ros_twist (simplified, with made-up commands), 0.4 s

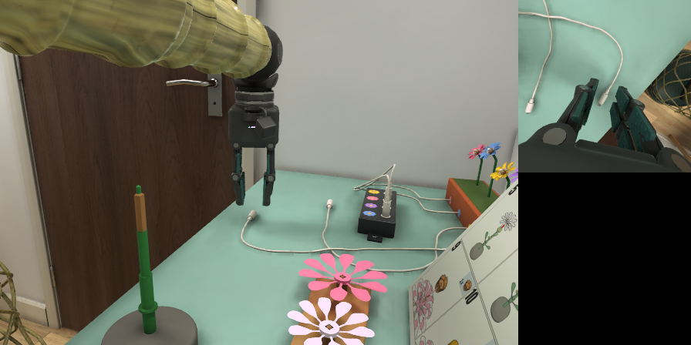R 698 85 63, 1 0 -100, -100 -5 -1, 32. Camera 756 -526 284, -8 95 -29, 100 9 2

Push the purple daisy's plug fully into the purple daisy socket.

twist: {linear: {x: -0.014, y: -0.001, z: -0.082}, angular: {x: 0.00, y: 0.00, z: 0.00}}
gripper: {position: 0.032}
